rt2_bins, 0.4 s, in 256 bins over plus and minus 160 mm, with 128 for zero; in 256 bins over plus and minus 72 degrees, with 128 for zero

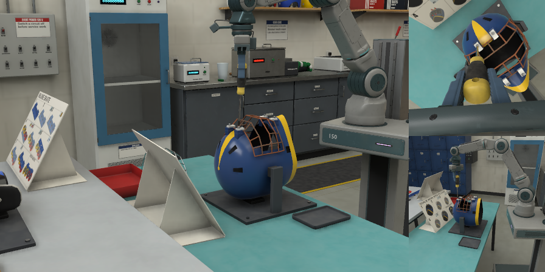R 596 -158 1202, 0 -1 -100, -74 -67 0, 31. Base. Camera 1719 821 1331, -68 -70 -22, -71 70 -1

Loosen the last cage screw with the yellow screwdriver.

0 131 127 128 129 127 41 205 128 128 128
